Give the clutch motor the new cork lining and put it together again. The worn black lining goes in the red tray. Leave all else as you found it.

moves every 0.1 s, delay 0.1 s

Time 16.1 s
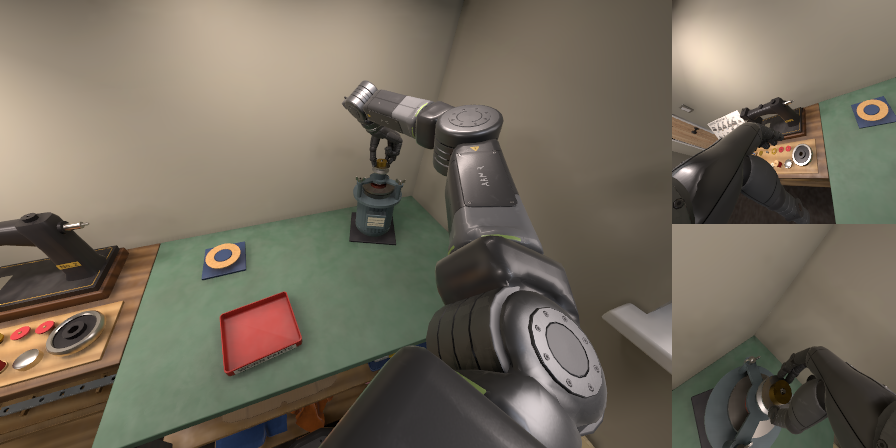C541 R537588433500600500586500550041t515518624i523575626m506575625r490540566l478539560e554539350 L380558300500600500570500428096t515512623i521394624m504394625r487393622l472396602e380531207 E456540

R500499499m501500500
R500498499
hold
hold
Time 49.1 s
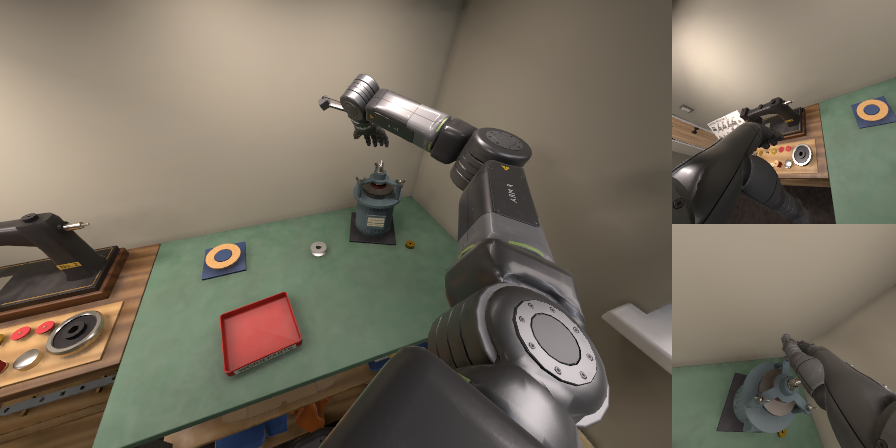C541 R520582425500600500541500591018t557600578i522628612m504638615r483638604l460615593e567548348 L380558300500600500570500428096t515512623i521394624m504394625r487393622l472396602e380531207 E456540

Rt468457497i499447502m502439450r507423454l516433466
Rt475468493i500477497m502480462r504467452l506461460
Rt487483494i499494499l504490474
Rt494493498m500499496r500500492l504499493
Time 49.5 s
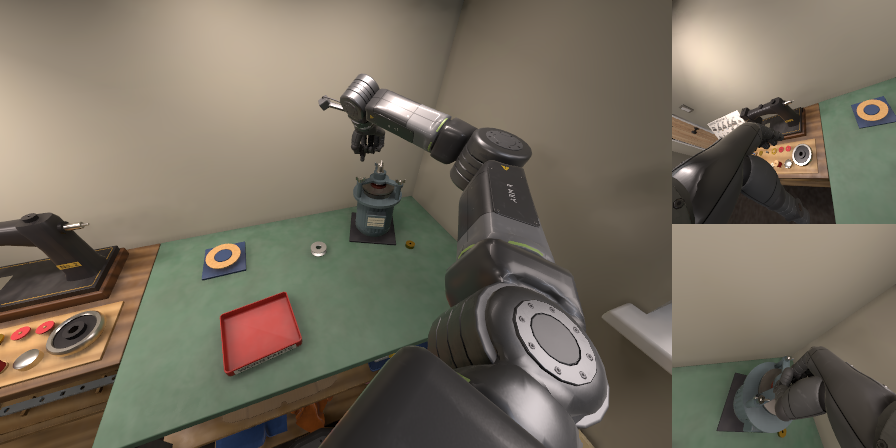C541 R520582425500600500541500591000t528552584i517554626m506544578r490540575l474539571e567548348 L380558300500600500570500428096t515512623i521394624m504394625r487393622l472396602e380531207 E456540

R500499499501500500500t497497498i501495499r500500497l501500495
R500503501503501500500t498498499i501496499
R499509504506501499500r500500499
R499517505510500499500
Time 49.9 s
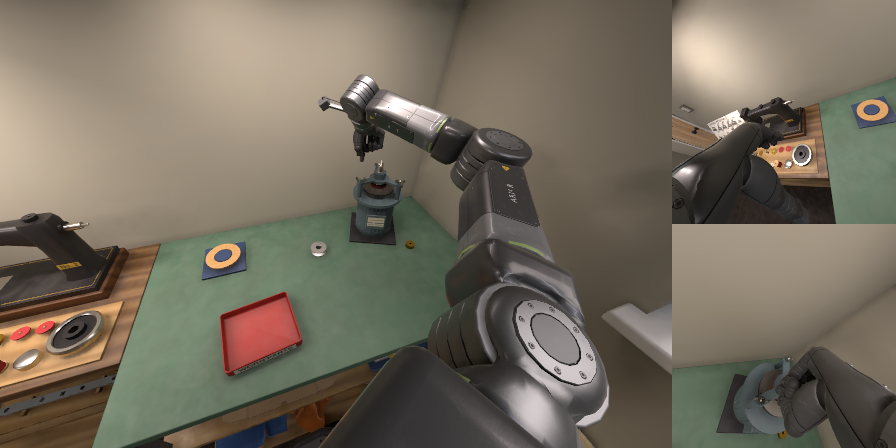C541 R520583425500600501542499591000t522545581i517549625m506543575r490540567l477538561e567548348 L380558300500600500570500428096t515512623i521394624m504394625r487393622l472396602e380531207 E456540

R499522504512500500500i500499500
R500524501512500500500
R499521499511500500500
R499518498508500500500
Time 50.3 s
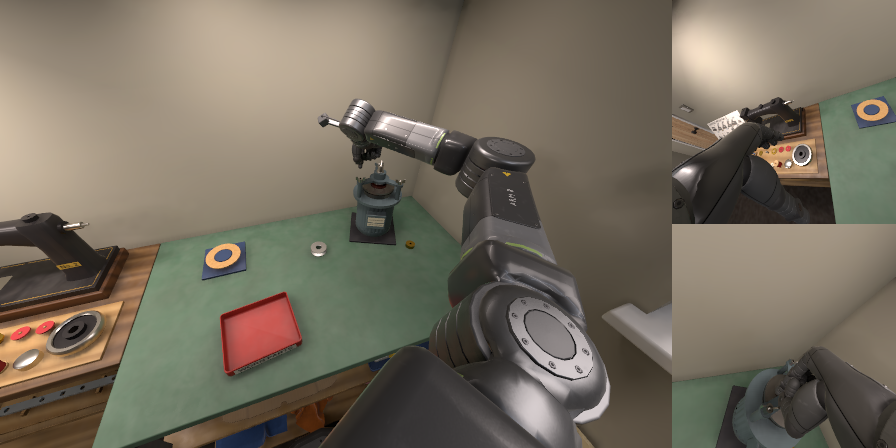C541 R520591428501599515542486590000t521545580i517548625m506543575r490540566l477539560e570551347 L380558300500600500570500428096t515512623i521394624m504394625r487393622l472396602e380531207 E456540

R499515498
R500513498
R500510498
R496506495
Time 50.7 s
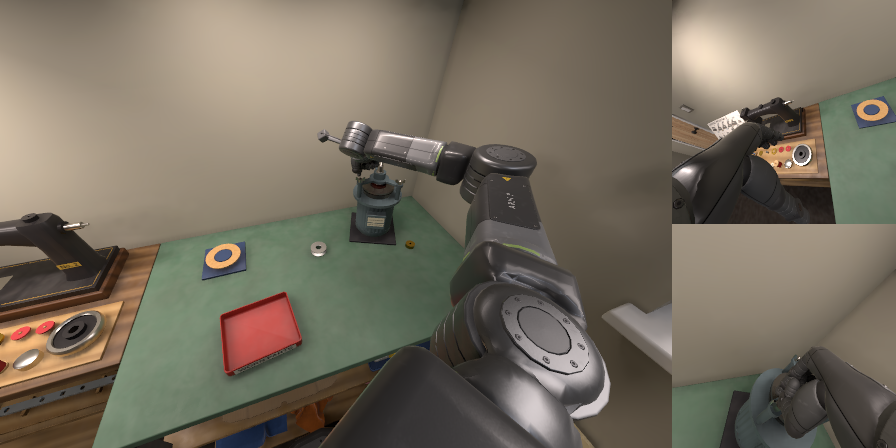C541 R520598428501597522542479588000t521545580i517548625m506543575r490540566l477539560e572554346 L380558300500600500570500428096t515512623i521394624m504394625r487393622l472396602e380531207 E456540

R493502491
R491499489
R493498490
R495498491
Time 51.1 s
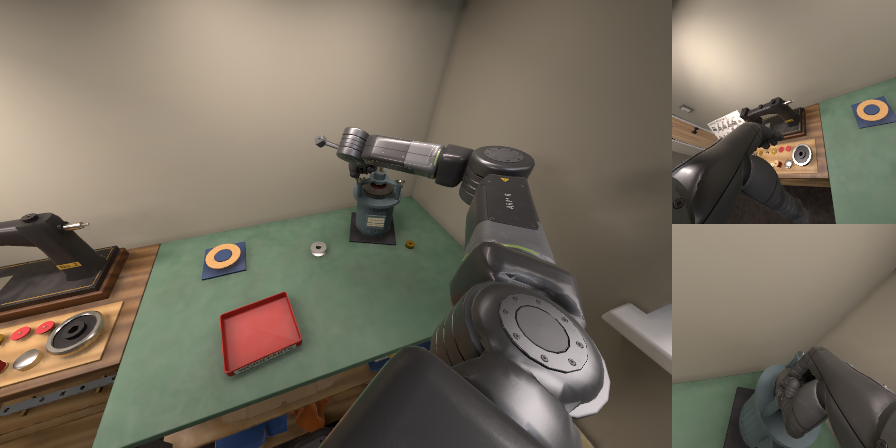C541 R518600426501597522542480588000t521545580i517549625m506543575r490540566l477539560e571554346 L380558300500600500570500428096t515512623i521394624m504394625r487393622l472396602e380531207 E456540

R496498491i500497499
R498498492
hold
R502498495
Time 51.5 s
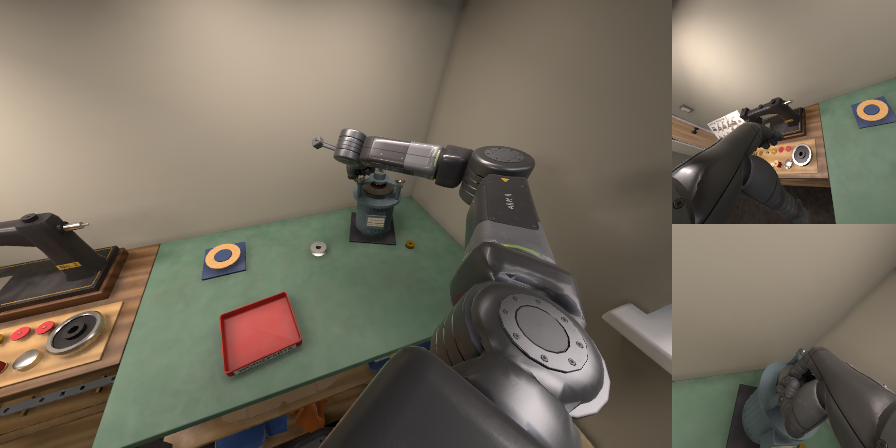C541 R516600423501597522542479588000t521545580i516552626m506543575r490540566l477539560e572554346 L380558300500600500570500428096t515512623i521394624m504394625r487393622l472396602e380531207 E456540

R504498495
R506498494i500496499
R509498494
R512498494i501495498
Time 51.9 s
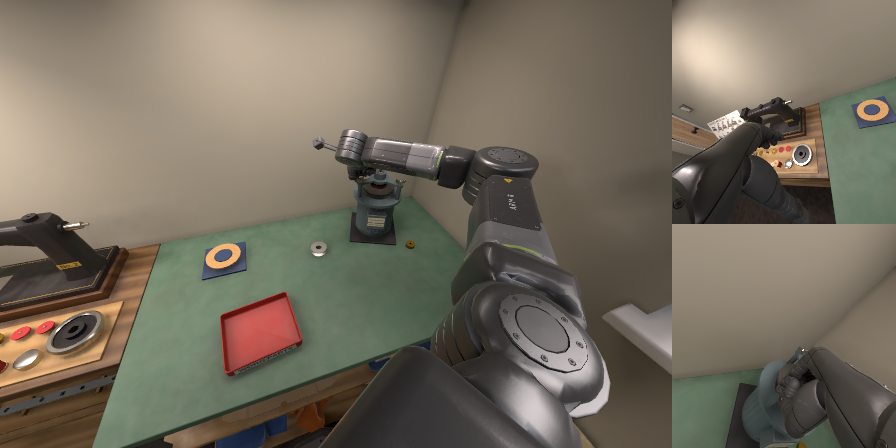C541 R517600422500597522542480589000t521545580i517551626m506543575r490540566l477539560e573554345 L380558300500600500570500428096t515512623i521394624m504394625r487393622l472396602e380531207 E456540

R515498495i501495498
R515498498i500498499
R512498501i500499500
R510498504
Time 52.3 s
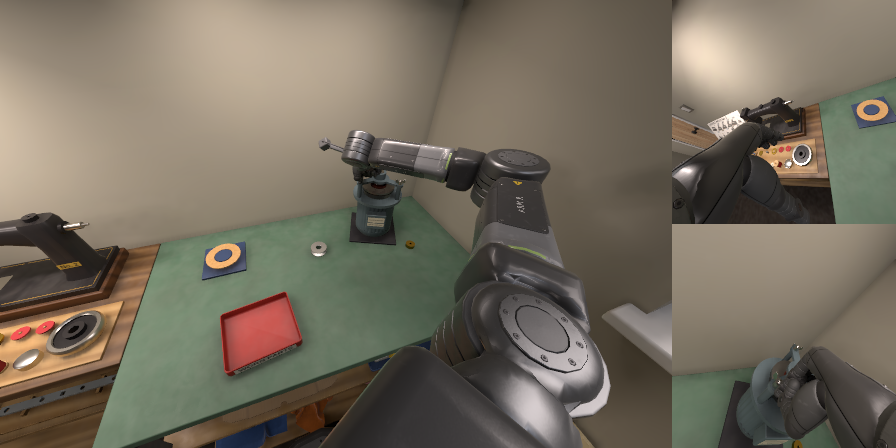C541 R521600421500597522542480588000t521544580i518544623m506543575r490540566l477539560e577555344 L381558300500600500570500428096t515512623i521394624m504394625r487393622l472396602e380531207 E456540

R508499505
R507499506i499503501
R505499507
R502499507i499505502
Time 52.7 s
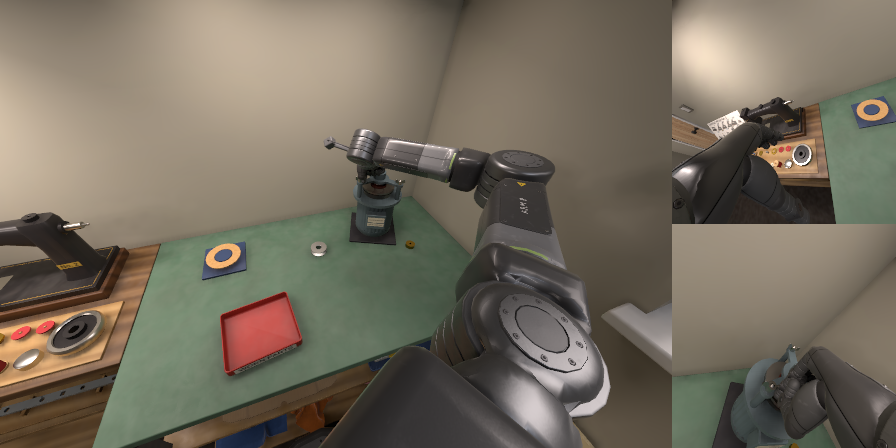C541 R524600423501598522542480588000t521544580i518541622m506543575r490540566l477539560e578555343 L380558300500600500570500428096t515512623i521394624m504394625r487393622l472396602e380531208 E456540

R499499507i499506502
R495499506i499507503
R492498505i499507502
R489498503i499506502
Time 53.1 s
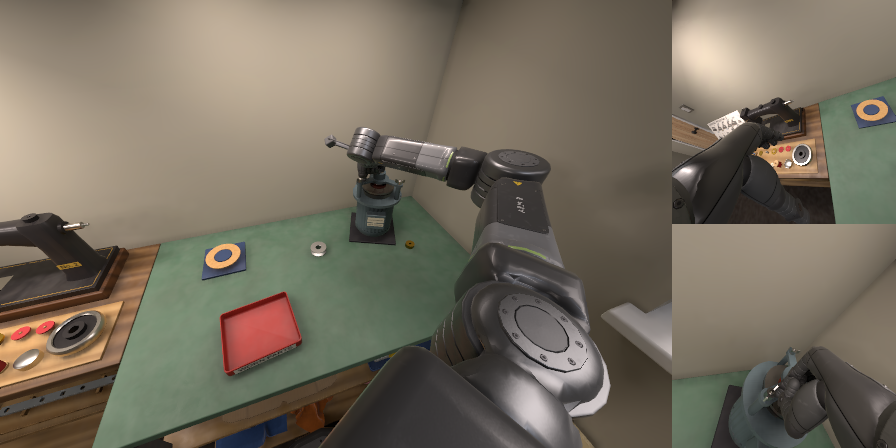C541 R524600426501598522542480588000t521544580i518544623m506543575r490540566l477539560e576555344 L380558300500600500570500428096t515512623i521394624m504394625r487393622l472396602e379531208 E456540

R488498501
R487498499i499504501
R488498497i499501501
R488498494i500499500
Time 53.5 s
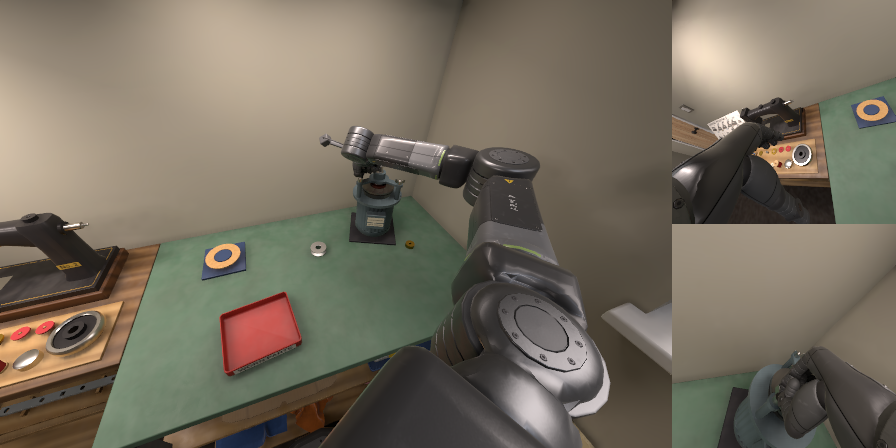C541 R520600427501598522542480588000t521544580i516553626m506543575r490540566l477539560e572554346 L380558300500600500570500428096t515512623i521394624m504394625r487393622l472396602e379531207 E456540

R490498492i500499500
R492499491i500497499
R495499490i501495498
R499499490i501493498
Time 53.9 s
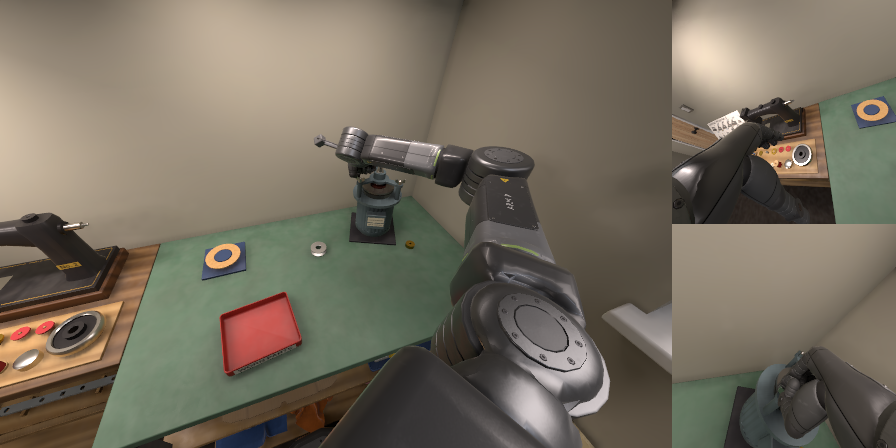C541 R517600425501597522542479588000t521544580i516555627m506543575r490540566l477539560e571554346 L380558300500600500570500428096t515512623i521394624m504394625r487393622l472396602e380531207 E456540

R502498490i501496498
R505498490i500497499
R508498491i500498499
R511498493
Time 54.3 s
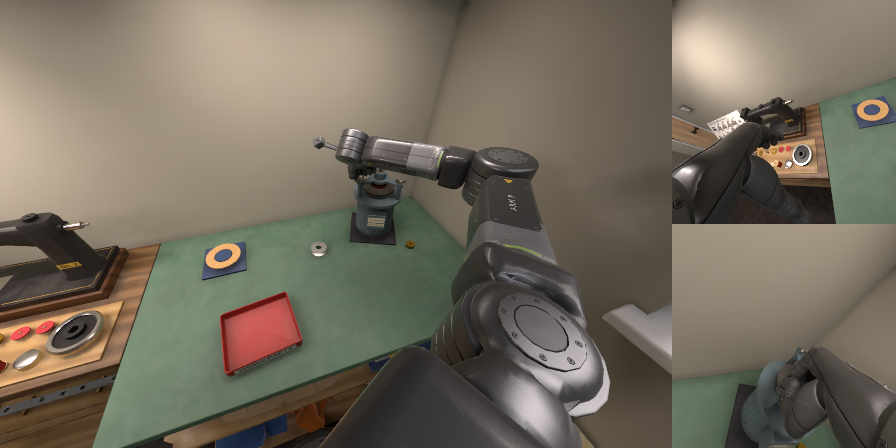C541 R518600422500597522542479588000t521544580i517548624m506543575r490540566l477539560e574555345 L380558300500600500570500428096t515512623i521394624m504394625r487393622l472396602e380531207 E456540

R512499496
R513499498i500501500
R513499501i500501500
R512499503i499505501
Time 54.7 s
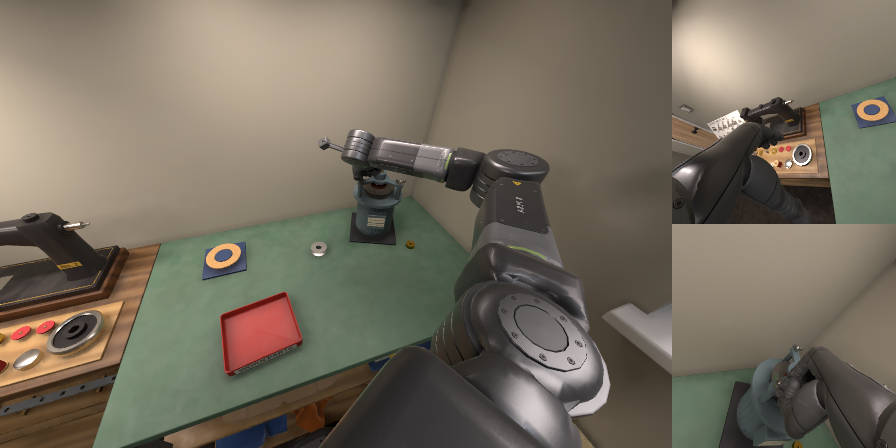C541 R521599421500597522542480588000t521544580i518544623m506543575r490540566l477539560e577555344 L380558300500600500570500428096t515512623i521394624m504394625r487393622l472396602e380531207 E456540

R510499505i499506502
R507499506
R505498507
R501498507i499504501
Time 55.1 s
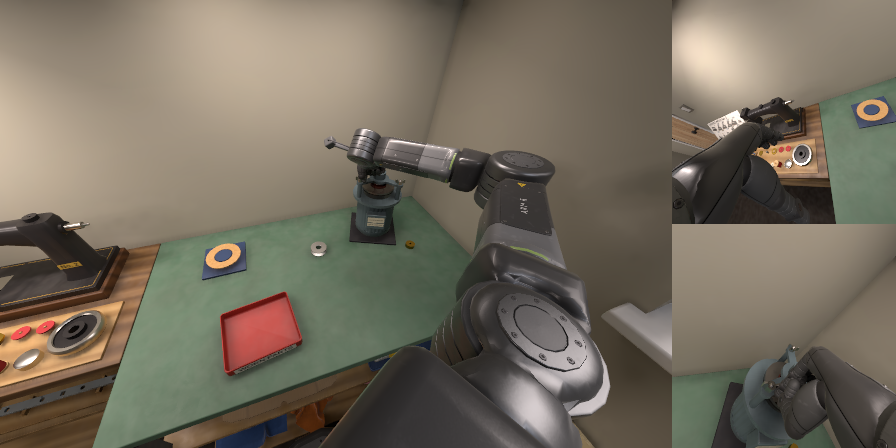C541 R524600423501598522542480588000t521544580i518545623m506543575r490540566l477539560e578555343 L380558300500600500570500428096t515512623i521394624m504394625r487393622l472396602e380531208 E456540

R497498507i499504501
R493499505i499505501
R491498504e492496505
R490498502
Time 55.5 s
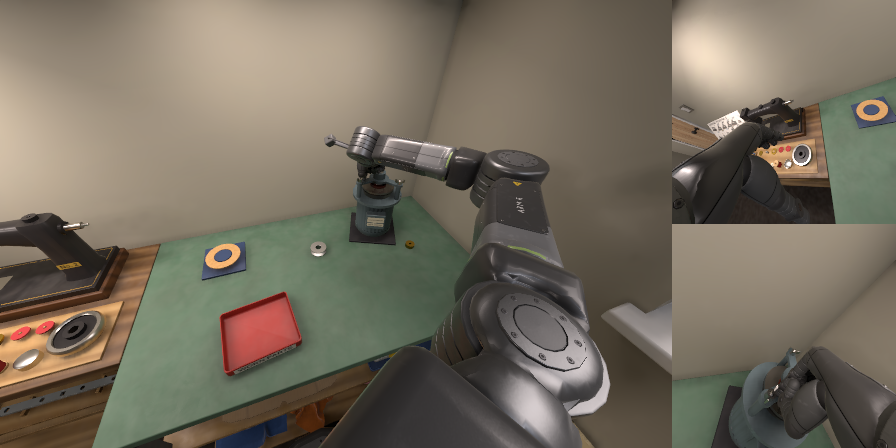C541 R523600426501598522542480588000t521544580i517546624m506543575r490540566l477539560e575555344 L380558300500600500570500428096t515512623i521394624m504394625r487393622l472396602e379531208 E456540

R488498500i499506502
R487499498i499506502
R487499496i499504501
R488498494
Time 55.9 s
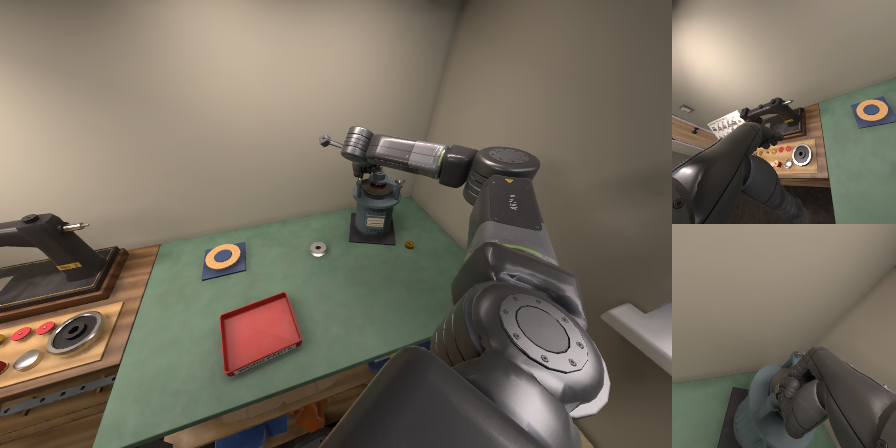C541 R520600427501598522542480588000t521544580i516552626m506543575r490540566l477539560e572554346 L380559300500600500570500428096t515512623i521394624m504394625r487393622l472396602e379531207 E456540

R490498492i500497499
R493498491i501494498
R496498490i501492498
R499498490i501490497
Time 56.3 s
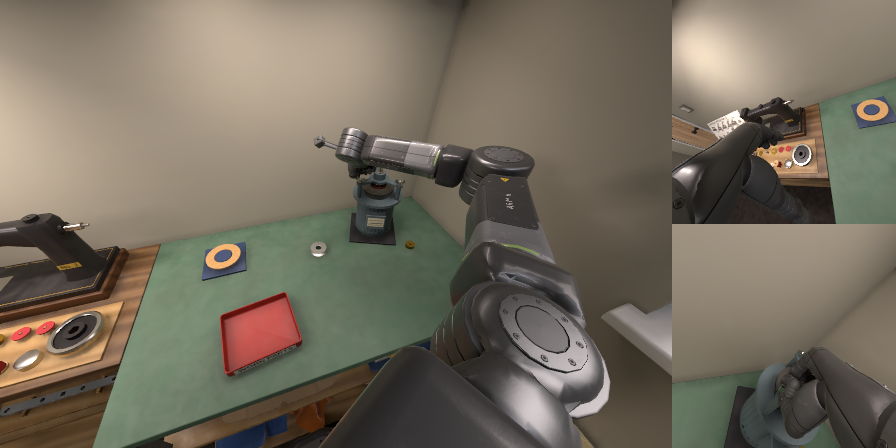C541 R517600425501597522542480588000t521544580i516556627m506543575r490540566l477539560e571554346 L380559300500600500570500428096t515512623i521394624m504394625r487393622l472396602e379531207 E456540

R502498490i501492498
R506498490i501492498
R509498491i501494498
R513498493
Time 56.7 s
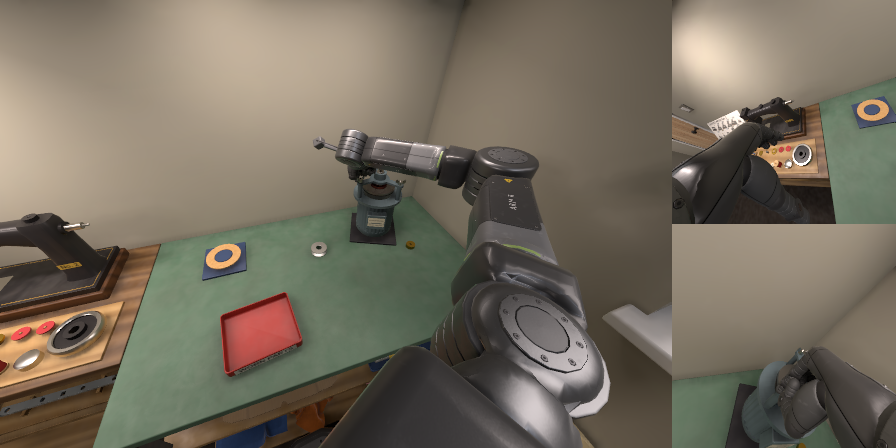C541 R517600422500597523542479589000t521544580i517551626m506543575r490540566l477539560e573554345 L380559300500600500570500428096t515512623i521394624m504394625r487393622l472396602e380531207 E456540

R514498495i500496499
R509498497i500499500
Ri500501501
hold
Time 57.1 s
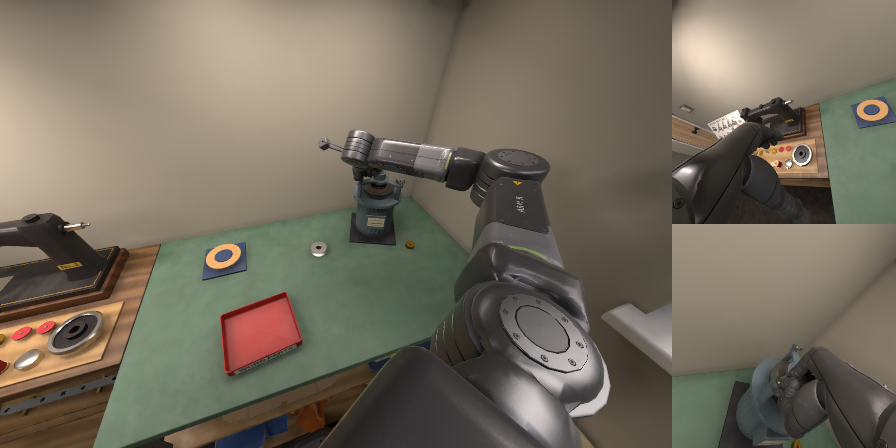C541 R521600421500597522542480588000t521544580i518544623m506543575r490540566l477539560e576554344 L380558300500600500570500428096t515512623i521394624m504394625r487393622l472396602e380531208 E456540

Ri499502501
hold
R503499499
R507499501i499505502
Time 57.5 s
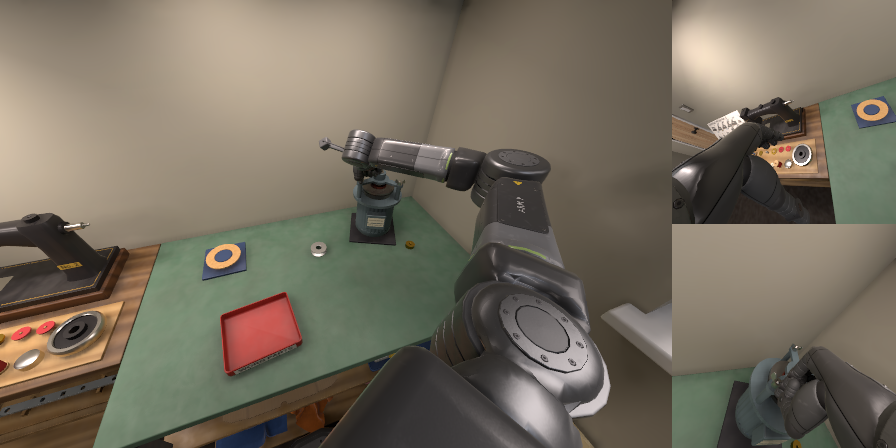C541 R521600421501597522542480588000t521544580i518544623m506543575r490540566l477539560e576554344 L380559300500600500570500428096t515512623i521394624m504394625r487393622l472396602e380531208 E456540

R510499503
R511499505i499506502
R509498506i499506502
R506498507i499506502
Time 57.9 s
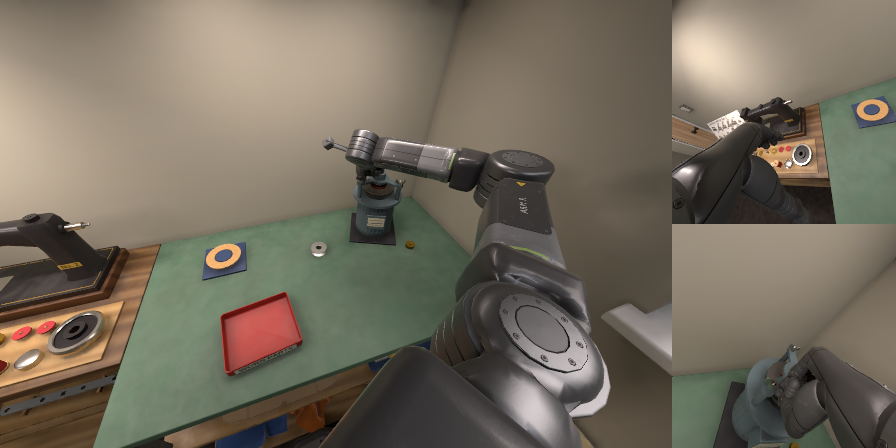C541 R524600422501598522542480588000t521544580i518545624m506543575r490540566l477539560e578555343 L380559300500600500570500428096t515512623i521394624m504394625r487393622l472396602e380531208 E456540

R501498507i499506502
R498499507i499506502
R493499505i499503501
R491498504
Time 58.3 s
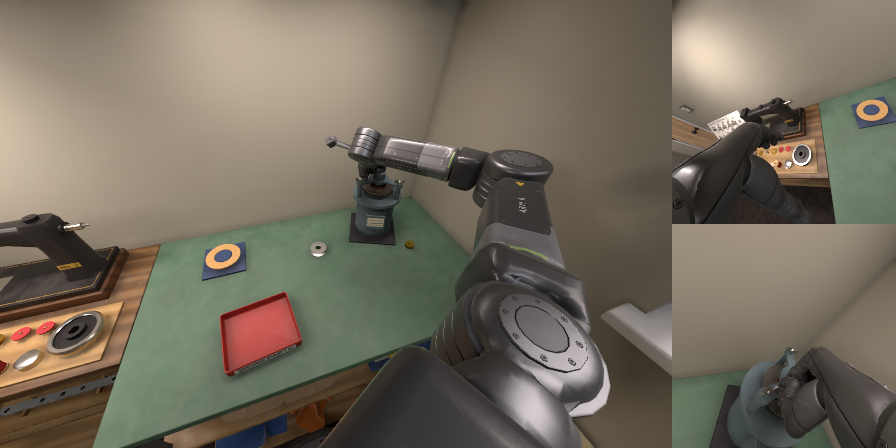C541 R525600425501598522542480588000t521544580i517551626m506543575r490540566l477539560e577555343 L380559300500600500570500428096t515512623i521394624m504394625r487393622l472396602e379531208 E456540

R490498502
R490498500
R490498498i501496499
R490498496
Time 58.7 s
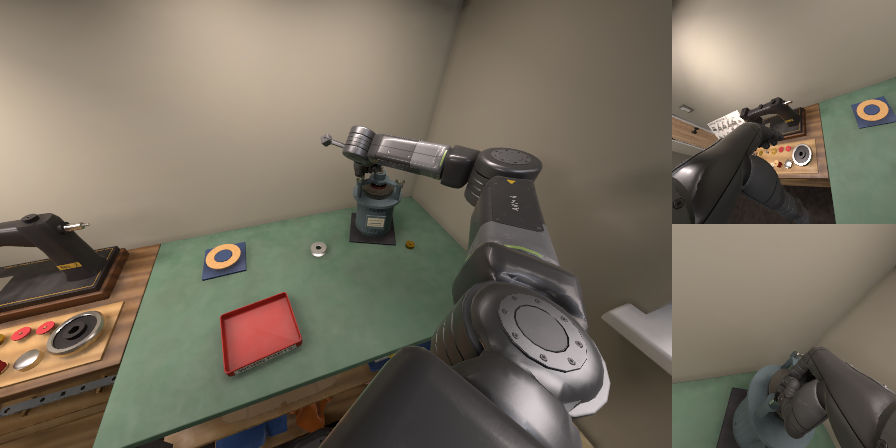C541 R521600427501598522542480588000t521544580i516552626m506543575r490540566l477539560e574555345 L380559300500600500570500428096t515512623i521394624m504394625r487393622l472396602e380531207 E456540

R491498495i501496499
R492499493
R494498492i500497499
R496498491
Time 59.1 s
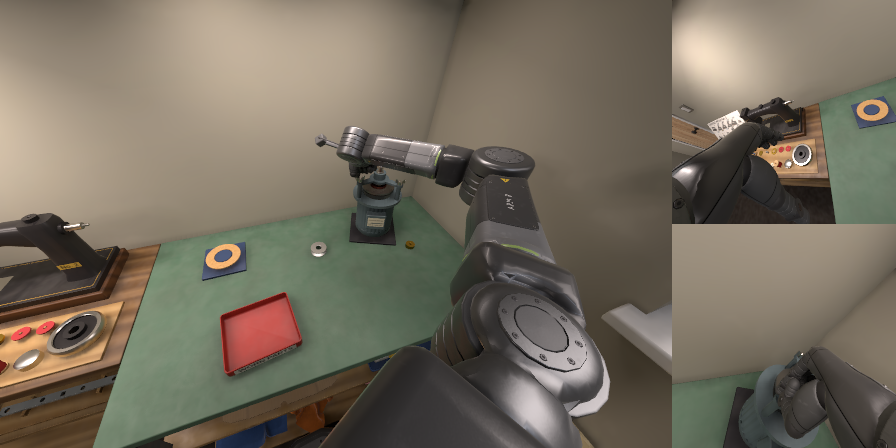C541 R517600425501598522542480588000t521544580i517548625m506543575r490540566l477539560e571554346 L380559300500600500570500428096t515512623i521394624m504394625r487393622l472396602e380531207 E456540

R499498491
R502498491i500499500
R505499491i500499500
R508498491i500498499
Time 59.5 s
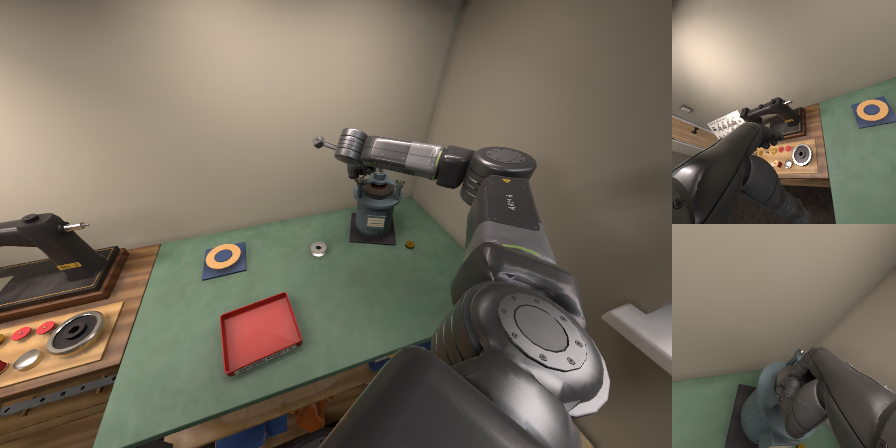C541 R517599423500597522542480588000t521544580i517549625m506543575r490540566l477539560e572554345 L380559300500600500570500428096t515512623i521394624m504394625r487393622l472396602e380531207 E456540

R511498492
R514499494
R513499496i500499500
R512499499
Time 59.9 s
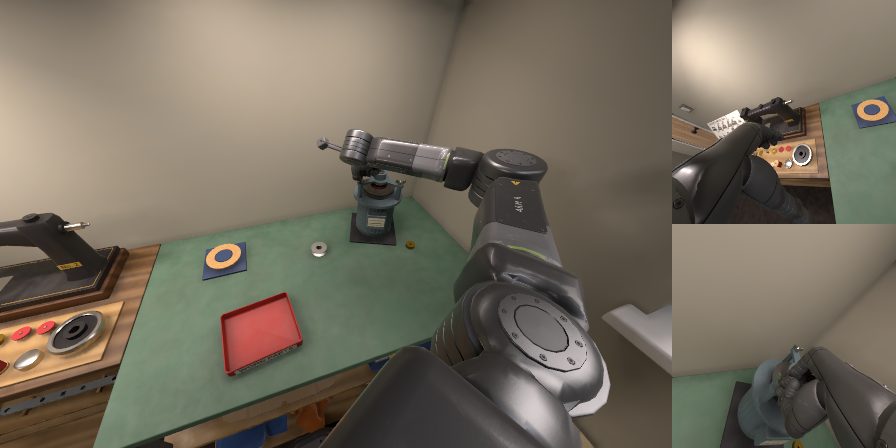C541 R520599421500597522542479588000t521544580i518546624m506543575r490540566l477539560e576555344 L380559300500600500570500428096t515512623i521394624m504394625r487393622l472396602e380531207 E456540

R509499501i500500501
Ri499503501
Ri499504502
Ri499504502
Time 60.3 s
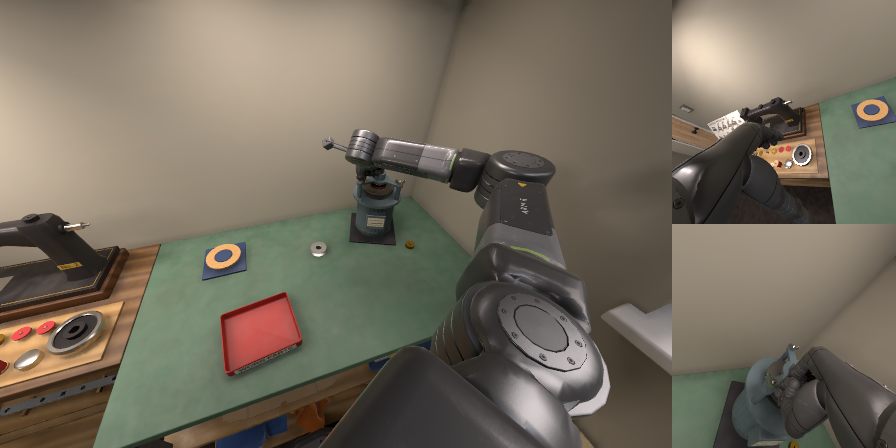C541 R523599421501597522542480588000t521544580i518543623m506543575r490540566l477539560e578555343 L380559300500600500570500428096t515512623i521394624m504394625r487393622l472396602e380531208 E456540

Ri499505502
Ri499505502
R501499500i499506502
R504499503i499506502
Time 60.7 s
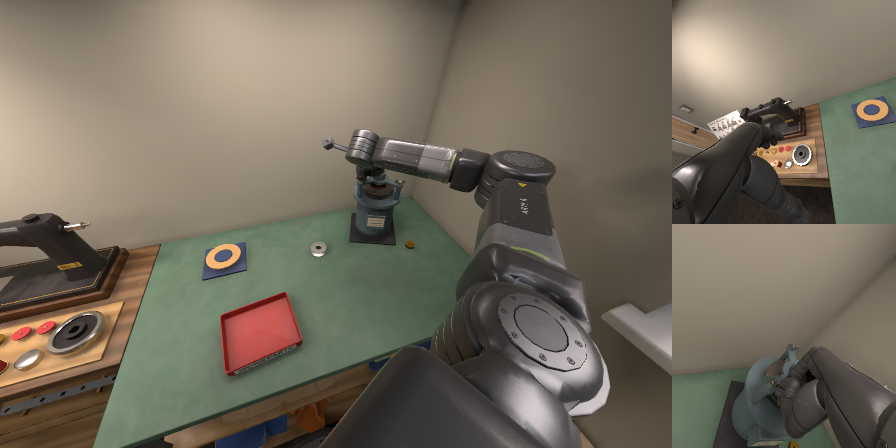C541 R523599421501597522542480588000t521544580i517546624m506543575r490540566l477539560e578555343 L380559300500600500570500428096t515512623i521394624m504394625r487393622l472396602e380531208 E456540

R506499507
R506499508
R502498507i500499500
R498498506i501497499
